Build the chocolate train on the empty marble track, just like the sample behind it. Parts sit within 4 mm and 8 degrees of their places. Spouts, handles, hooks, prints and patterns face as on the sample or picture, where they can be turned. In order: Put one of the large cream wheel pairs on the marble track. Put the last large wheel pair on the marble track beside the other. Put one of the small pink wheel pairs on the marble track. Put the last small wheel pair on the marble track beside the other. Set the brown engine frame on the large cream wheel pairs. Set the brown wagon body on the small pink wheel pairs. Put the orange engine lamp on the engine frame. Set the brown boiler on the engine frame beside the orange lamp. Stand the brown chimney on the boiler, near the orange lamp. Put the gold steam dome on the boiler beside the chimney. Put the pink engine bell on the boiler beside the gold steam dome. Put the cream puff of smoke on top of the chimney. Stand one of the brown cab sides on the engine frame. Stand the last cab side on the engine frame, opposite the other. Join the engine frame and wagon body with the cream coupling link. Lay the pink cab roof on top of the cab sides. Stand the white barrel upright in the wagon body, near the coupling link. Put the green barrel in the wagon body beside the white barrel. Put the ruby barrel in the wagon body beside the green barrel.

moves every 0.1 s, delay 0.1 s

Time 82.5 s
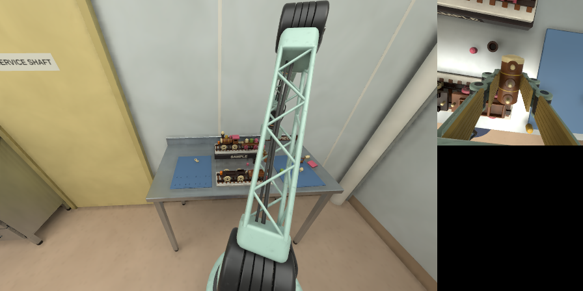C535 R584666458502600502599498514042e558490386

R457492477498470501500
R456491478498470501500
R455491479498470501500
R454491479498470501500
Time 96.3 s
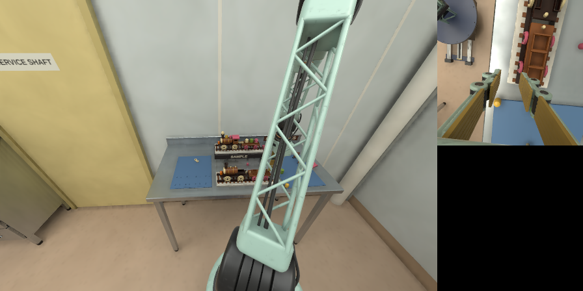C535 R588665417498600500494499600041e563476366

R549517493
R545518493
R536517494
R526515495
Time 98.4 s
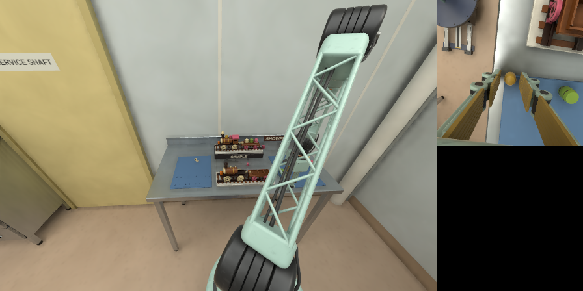C535 R615690413500600500494500600041e589495376

hold
R500500500500500500500
hold
hold
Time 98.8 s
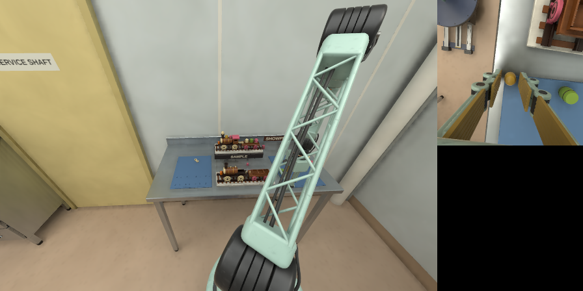C535 R615690413500600500494500600032e589495376

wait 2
R500499500500500500495
hold
R500500500
hold
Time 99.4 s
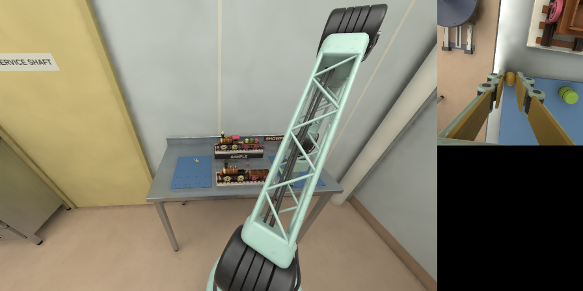C535 R615689413500600500494500600023e589495376

R500496500
R500489500
R492481501
R479474504
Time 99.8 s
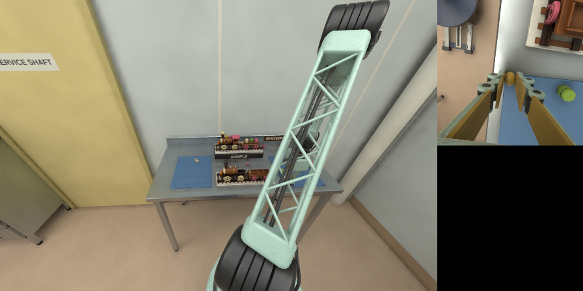C535 R614686413500600500494500600023e588494375

R466472506
R456474507
R451479509
R448482510
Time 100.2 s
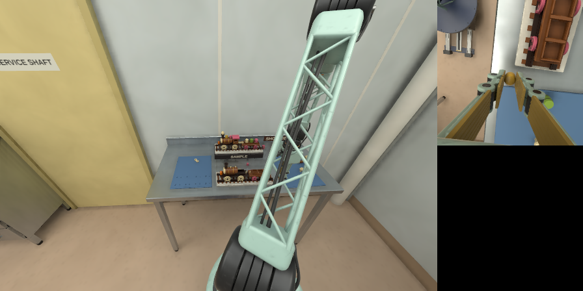C535 R598674415502600501494500600023e575484371

R448483510
R447484509
R447485509
R448485510
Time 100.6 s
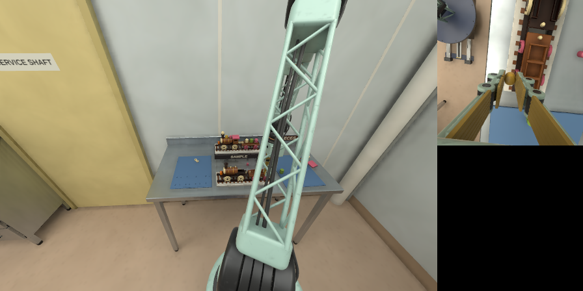C535 R575667420502600500494500600023e558477371

R447484509
R447484509
R447485509
R447486510
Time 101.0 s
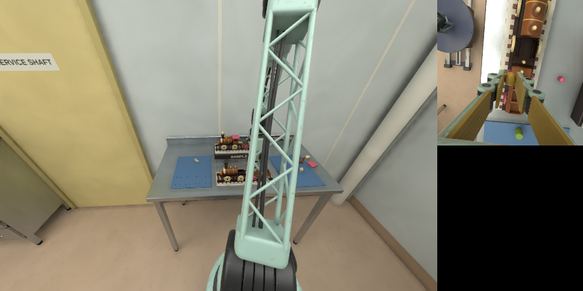C535 R553660424502600500494500600023e541472368

R447487509
R448490509
R454496509
R463502507
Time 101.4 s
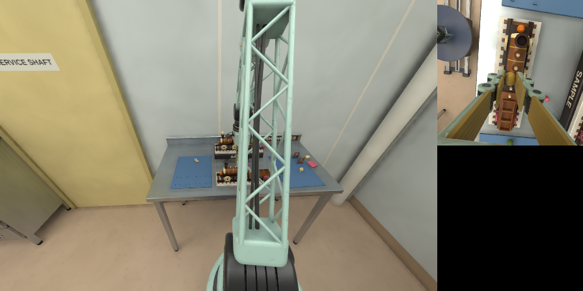C535 R530654428502600500494500600023e527469366

R476506505
R488507503
R496506501
hold
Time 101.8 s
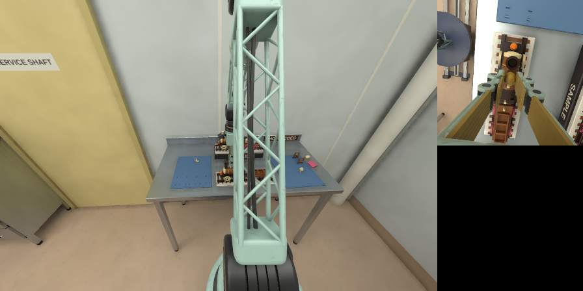C535 R521657429501600500494500600023e520471368

hold
hold
R500505500
R500509500
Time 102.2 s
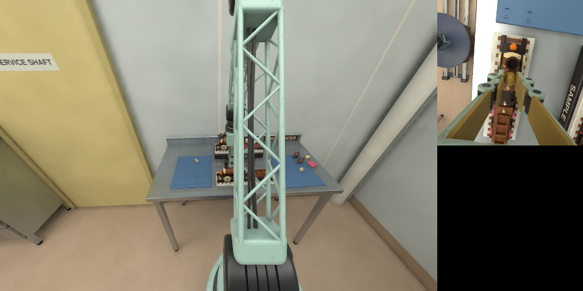C535 R521657429500600500494500600023e521471369

R500510500
R500508500
R500507500
R500506500
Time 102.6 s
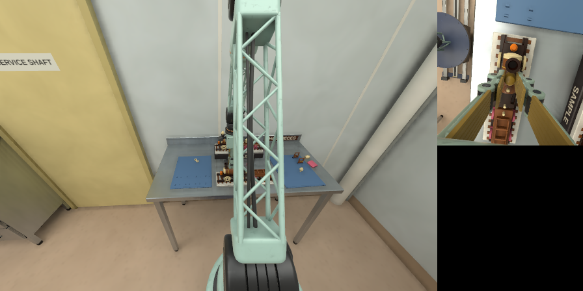C535 R521661429500600500494500600023e521473372

hold
hold
hold
R500500500500500500514
hold
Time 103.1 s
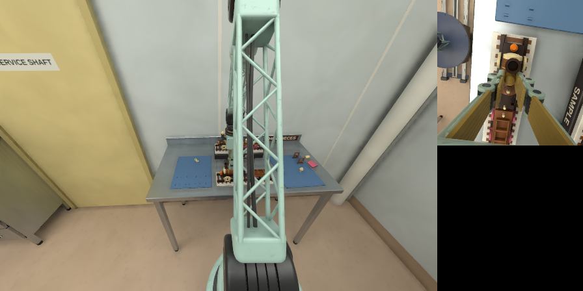C535 R521662429500600500494500600023e521474373

hold
hold
hold
hold
R500494501
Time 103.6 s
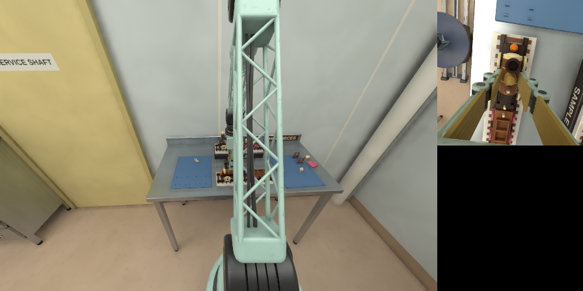C535 R521662429500600500494500600037e521474373

R502487502
R507481506
R513480514
R522487523
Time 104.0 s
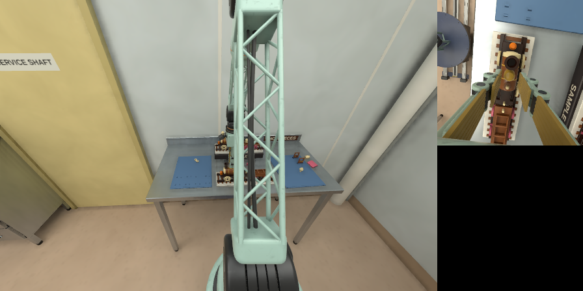C535 R522657431500600500494500600037e522471370

R530497530
R534508534
R533514535
R533518534
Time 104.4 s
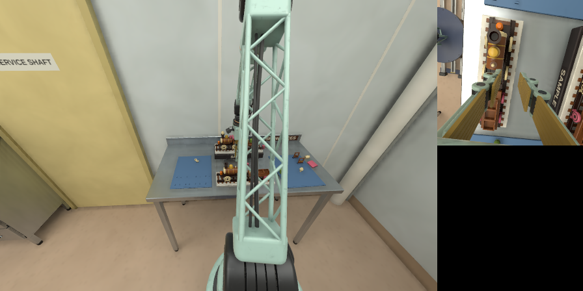C535 R534655443499600499494501600037e529475374

R533521533
R532524531
R530526530
R526530527
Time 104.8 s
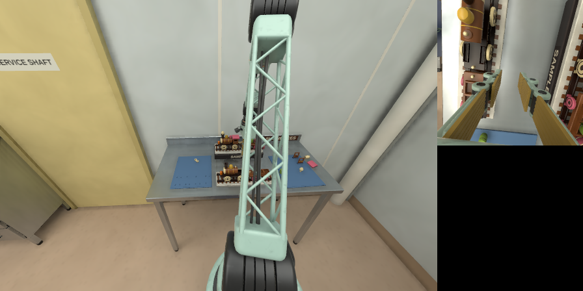C535 R548663457499600498494502600037e538486387

R521531522
R514529514
R507524507
R503516503
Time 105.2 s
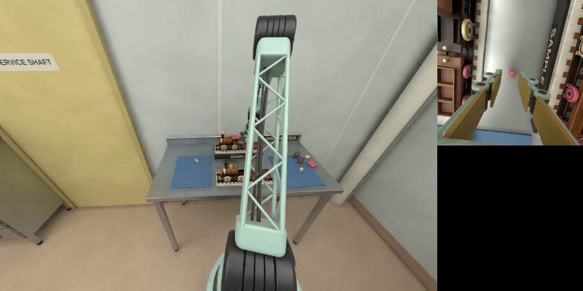C535 R557676467499600498494502600037e544498397

R501509501
R500504499
hold
hold
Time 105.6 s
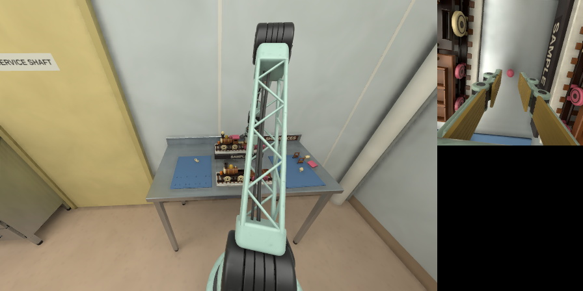C535 R558681468500600500494500600037e545501400

hold
R500507501
R500514501
R500520501
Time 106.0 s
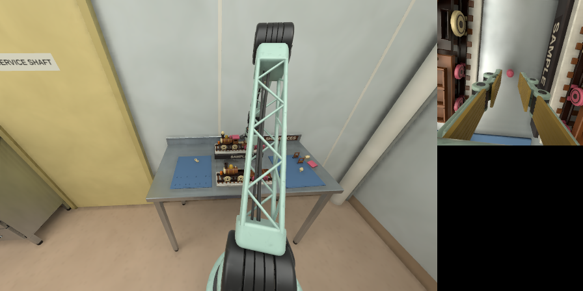C535 R558682468500600500494500600037e545501401

R500521500
R500517500
R500510500
R500503500
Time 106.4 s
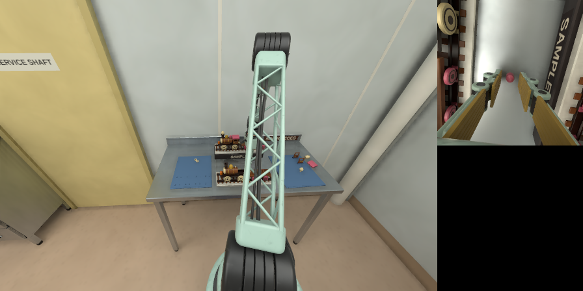C535 R558691468500600500494500600037e546507404

hold
hold
hold
R500500500500500500477
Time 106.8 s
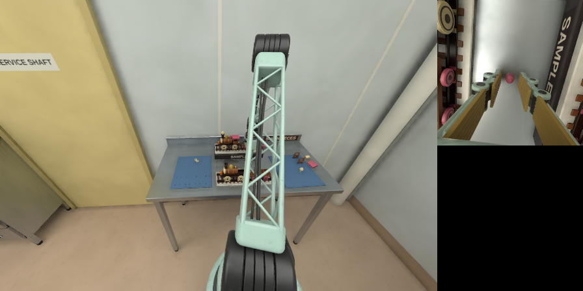C535 R558692468500600500494500600037e546508405

hold
hold
hold
hold
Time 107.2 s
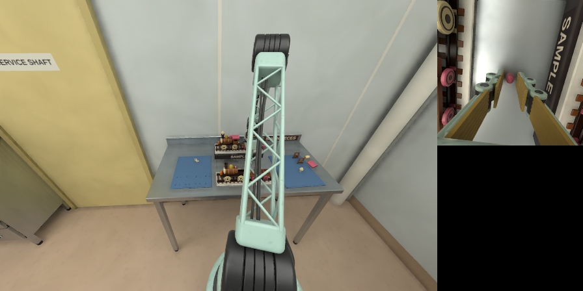C535 R558692468500600500494500600022e546508405

hold
hold
R500500500500500500494
hold
hold
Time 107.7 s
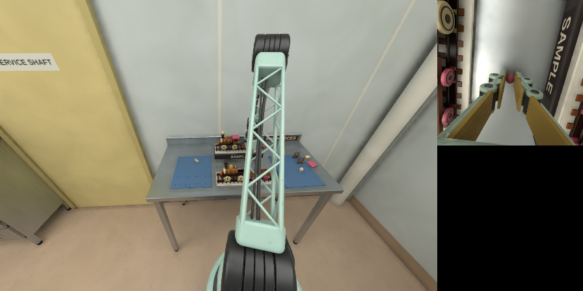C535 R558692468500600500494500600018e546508405

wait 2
R500493500
R499485499
R495474493
R490467487
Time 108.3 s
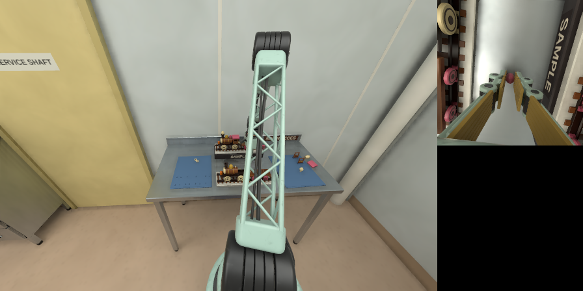C535 R558688468500600500494500600018e546505403

R483464478
R478465472
R475468468
R474470466
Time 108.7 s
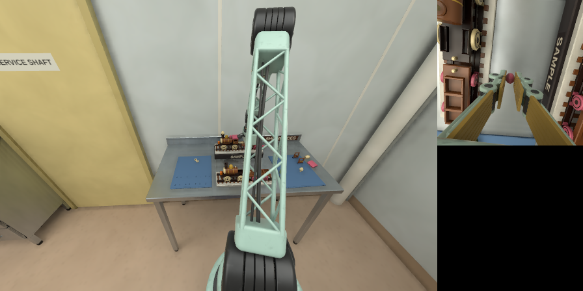C535 R551673459501600502494498600018e540491392

R472473465
R471474464
R472477464
R474482465
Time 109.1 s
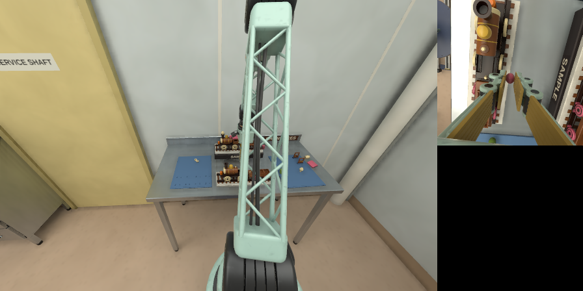C535 R539661444501600502494498600018e532477377

R478491471
R484498479
R491504488
R496507495
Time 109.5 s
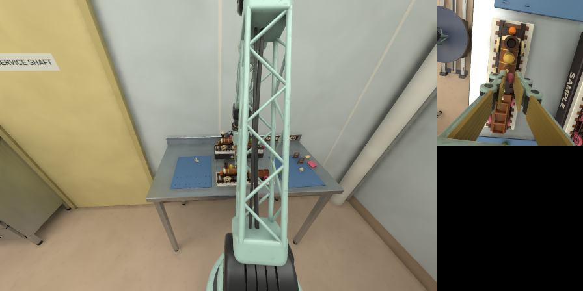C535 R530656431501600502494498600018e526470368

hold
hold
hold
hold
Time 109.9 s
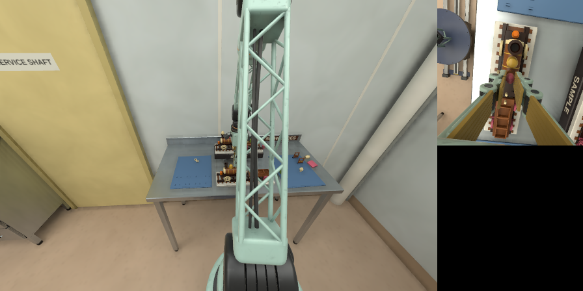C535 R529657430500600500494500600018e526471370

R500504500
R500508500
R500510500
R500509500
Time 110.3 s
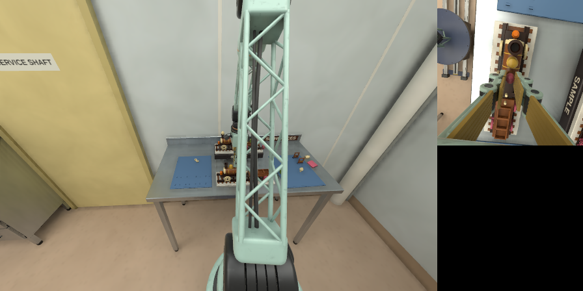C535 R529659430500600500494500600018e526472371

R500507500
R500505500
R500503500
R500501500
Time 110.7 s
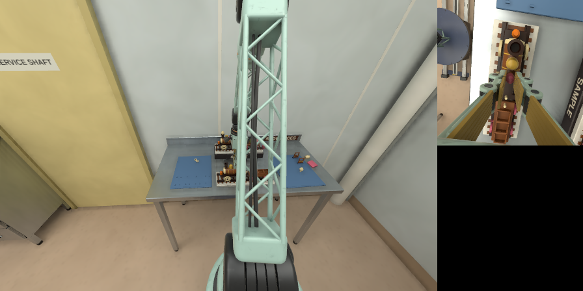C535 R529662430500600500494500600018e526474373

hold
hold
R500500500500500500525
hold
hold
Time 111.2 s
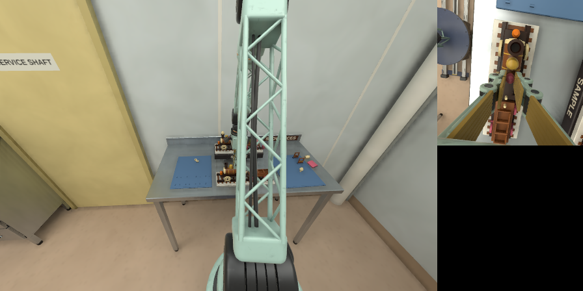C535 R529663430500600500494500600018e526474374

hold
hold
hold
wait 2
R506498501
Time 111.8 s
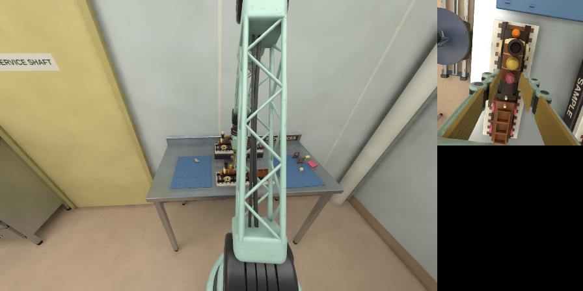C535 R529663430500600500494500600043e526474374

R514496502
R527497504
R539499505
R548502507
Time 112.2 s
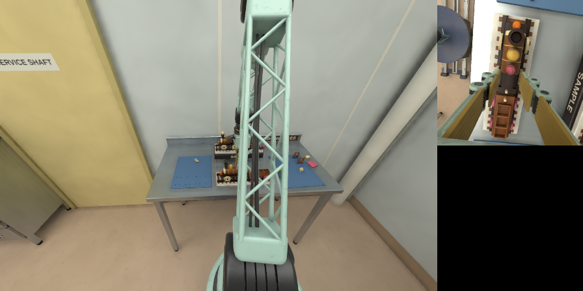C535 R535661431500600500494500600043e530474373

R552503508
R554504508
R554505508
R554505507
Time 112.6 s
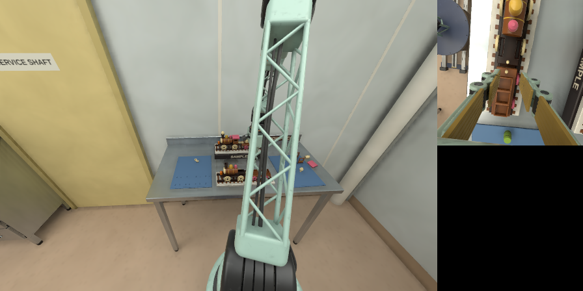C535 R557662434499600500494500600043e544477375

R554505508
R555505508
R555505508
R554505507
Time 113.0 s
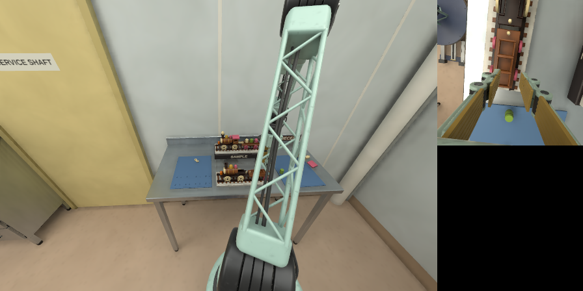C535 R581665437498600500494500600043e559482376

R554505508
R554505508
R554505508
R554505508501501498500
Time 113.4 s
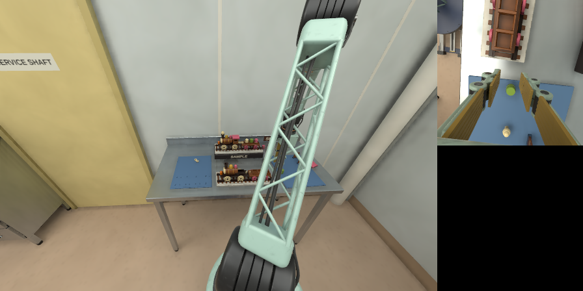C535 R605667441498600499494500600043e573488378

R554506508
R554506508
R553507508
R552507508
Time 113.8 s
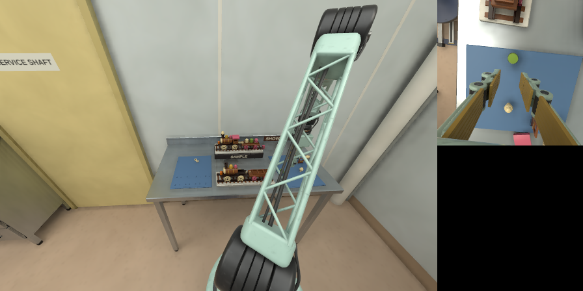C535 R629669444498600500495500600043e587496379

R549509508
R540510506
R530511505
R517509503
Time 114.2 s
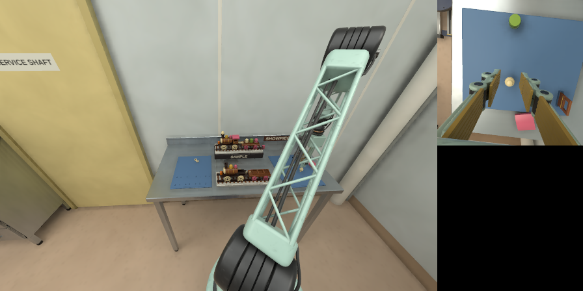C535 R649672447498600499495500600043e599506380

R507507502
R502504501
hold
hold
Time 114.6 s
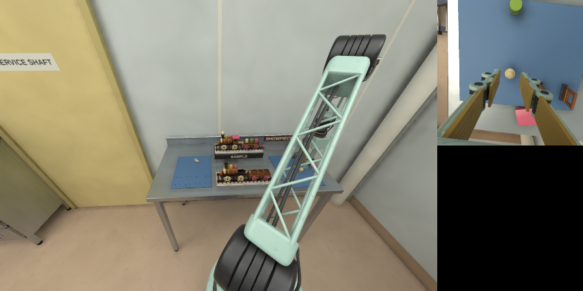C535 R654675448499600500495500600043e602509381

hold
hold
R500507500
R500515500
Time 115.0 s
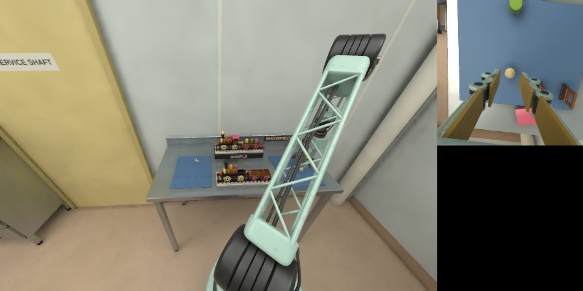C535 R654675448500600500495500600043e602509381

R500523500
R500524500
R500518500
R500511500
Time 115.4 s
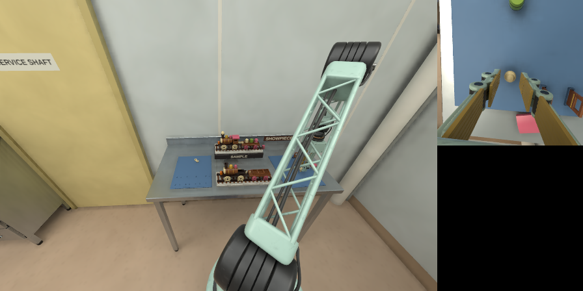C535 R654684448500600500495500600043e604514384

hold
R500501500
hold
hold
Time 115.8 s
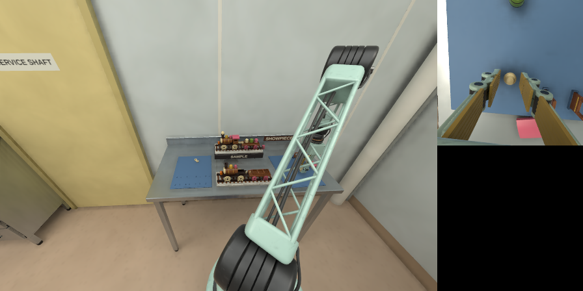C535 R654687448500600500495500600043e605516384

R500500500500500500479
hold
hold
hold
hold
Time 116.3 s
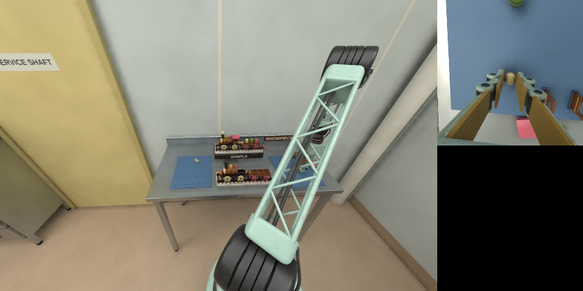C535 R654687448500600500495500600025e605516384

hold
hold
R500500500500500500497
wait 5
R499493500
R496486499
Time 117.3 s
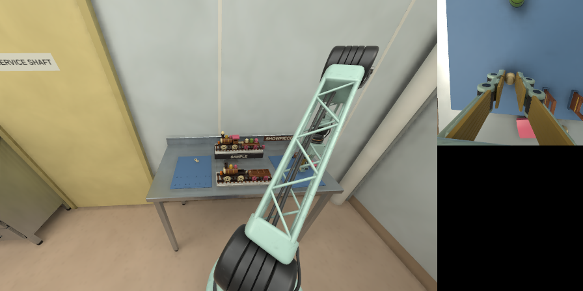C535 R654687448500600500495500600023e605516384

R484480498
R471479496
R458479495
R452481494
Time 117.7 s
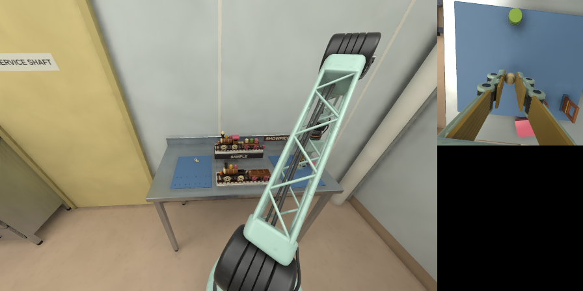C535 R645678447500600501495499600023e599508382

R449484494
R448486493
R447487493
R448487493
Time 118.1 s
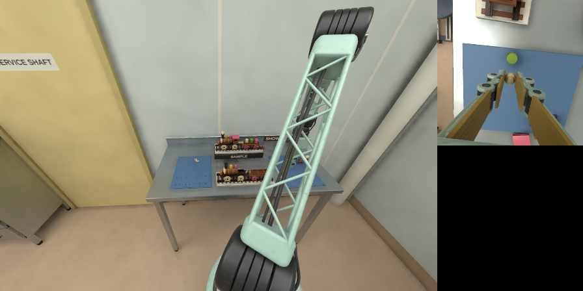C535 R623671444501600501495499600023e585496380

R448487493
R448487493
R447488494
R448487494
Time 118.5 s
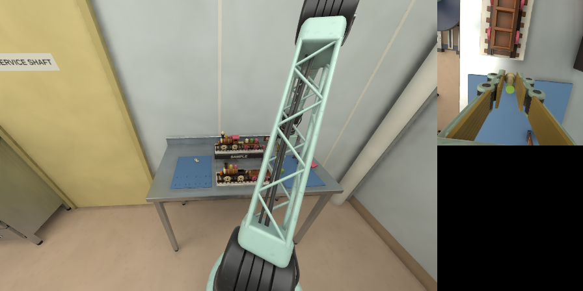C535 R600665441502600501495499600023e570486377

R448487494
R447487493
R447488493
R447487493
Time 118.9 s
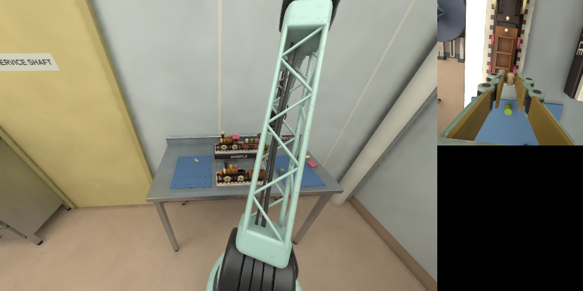C535 R576660437502600501495499600023e555479374

R448487494
R448487494
R447487494
R447488494
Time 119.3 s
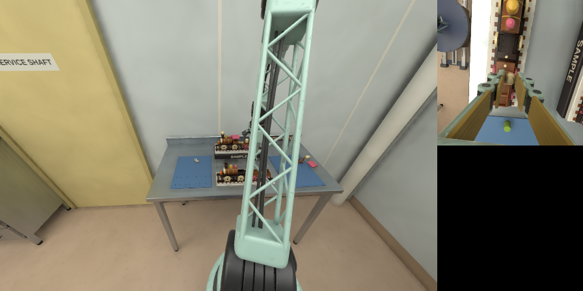C535 R553654434502600501495499600023e541472369

R447488493
R448489493
R449490494
R451492494
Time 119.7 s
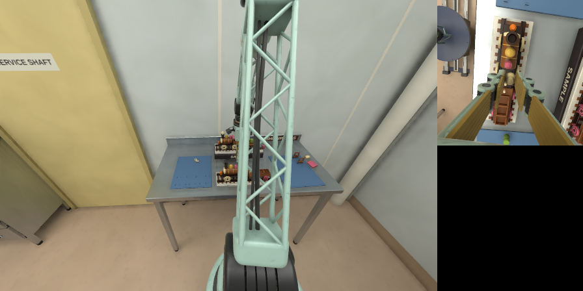C535 R530649431502600501495499600023e527468364

R459496495
R469500497
R482504499
R491505500
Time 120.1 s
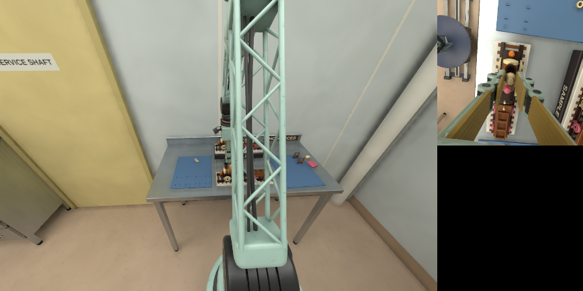C535 R514647429502600501495499600023e517466361

R497503501
hold
hold
hold
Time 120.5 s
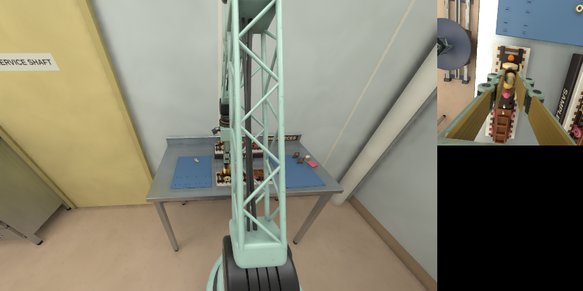C535 R513648429500600500495500600023e516467362

R500504500
R499508500
R499510500
R500510500
